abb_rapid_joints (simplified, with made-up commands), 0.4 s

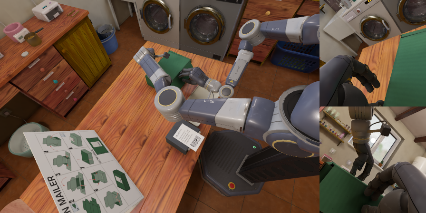R joints 10 56 -124 87 -38 -95 119, 511 21 894, 82 5 -57, 57 3 82, 14, tips 15 31 126, 24 60 126, 6 60 126, -10 40 66, -21 39 59. L joints 12 74 -84 34 105 -40 -42, 716 39 902, 12 -13 -98, -66 73 -18, 21, tips 17 -27 125, 23 -63 125, 7 -64 125, -10 -40 66, -22 -39 60. Torso joints 596. Base. Camera 200 472 1550, 39 -31 -87, -75 -65 -10
T_ROB_R: MoveAbsJ [10.2,55.8,-124.0,87.0,-37.9,-95.0,119.5], v10, fine, tool0;
T_ROB_R: g_MoveTo 13.7;
T_ROB_R: Set_thumb [15.5,31.4,125.6];
T_ROB_R: Set_index [23.8,60.4,126.1];
T_ROB_R: Set_middle [6.4,59.9,126.1];
T_ROB_R: Set_ring [-9.5,40.3,65.8];
T_ROB_R: Set_little [-21.4,38.8,59.3];
T_ROB_L: MoveAbsJ [12.2,74.1,-83.7,34.4,105.2,-39.8,-41.6], v10, fine, tool0;
T_ROB_L: g_MoveTo 21.3;
T_ROB_L: Set_thumb [17.0,-27.3,124.5];
T_ROB_L: Set_index [23.1,-63.4,125.0];
T_ROB_L: Set_middle [6.6,-63.8,125.3];
T_ROB_L: Set_ring [-9.7,-40.3,65.6];
T_ROB_L: Set_little [-21.5,-39.2,59.9];
Set_torso [596.4];
Set_base [0.0,0.0,0.0];

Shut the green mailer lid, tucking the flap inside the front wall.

T_ROB_R: MoveAbsJ [10.6,55.6,-124.8,88.9,-39.0,-96.8,118.6], v30, fine, tool0;
T_ROB_R: g_MoveTo 45.9;
T_ROB_R: Set_thumb [15.3,16.4,123.9];
T_ROB_R: Set_index [24.6,82.2,125.2];
T_ROB_R: Set_middle [6.3,76.6,125.2];
T_ROB_R: Set_ring [-9.6,40.4,65.8];
T_ROB_R: Set_little [-21.1,39.1,58.9];
T_ROB_L: MoveAbsJ [12.6,74.1,-84.3,35.5,104.7,-39.4,-40.3], v20, fine, tool0;
T_ROB_L: g_MoveTo 26.4;
T_ROB_L: Set_thumb [22.6,-22.6,125.6];
T_ROB_L: Set_index [23.1,-63.5,125.0];
T_ROB_L: Set_ring [-9.7,-40.3,65.0];
T_ROB_L: Set_little [-21.3,-39.2,59.9];
